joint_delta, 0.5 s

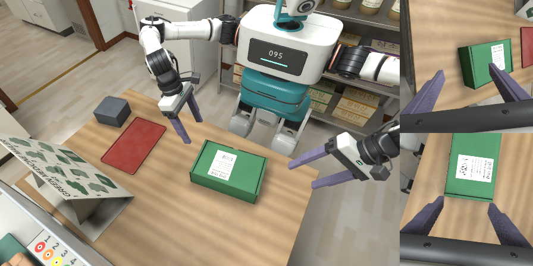R joints 104 40 -88 88 -65 89 -49, 488 -135 1006, -5 32 -95, 99 16 0, 90. L joints 130 70 -123 107 -53 62 38, 467 237 1001, 21 -55 -81, 11 -81 58, 90. Torso joints 304. Base. Camera 904 176 1620, -52 -36 -77, -53 85 -4

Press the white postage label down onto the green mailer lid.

R526545524463524567446500 B500500500
